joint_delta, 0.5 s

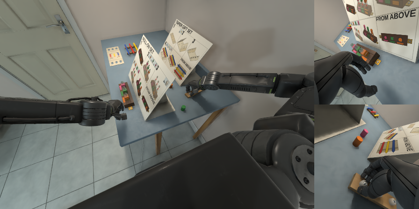R joints 110 85 -138 113 49 -35 50, 458 -399 26, 0 0 -100, 100 0 0, 17, tips 13 23 105, 20 55 106, 5 51 105, -8 34 55, -18 33 50. L joints 108 30 -122 132 45 -62 98, 422 39 101, 0 0 -100, -94 33 0, 36, tips 13 -15 104, 20 -63 105, 6 -63 105, -8 -34 55, -18 -32 50. Torso joints 719. Base. Camera 120 -29 539, 53 -22 -82, -38 -92 0

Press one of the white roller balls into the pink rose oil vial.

R508508506506513488483483t500510497i499492498m500496498r500500497l500500497 L500500500500500500500499t500500500r500500500l501500500
